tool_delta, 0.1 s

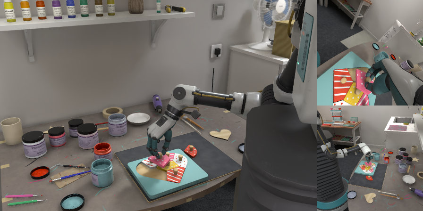R 3 587 919, 0 100 1, -86 0 -51, 11, tips 15 34 125, 24 61 125, 6 60 126, -10 40 63, -21 39 57. Base. Camera 675, 0 40 92, 100 1 0

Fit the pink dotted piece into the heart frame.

R508511500500500480489t500503499i500498500m500500499r500500500l500500500 B500500500
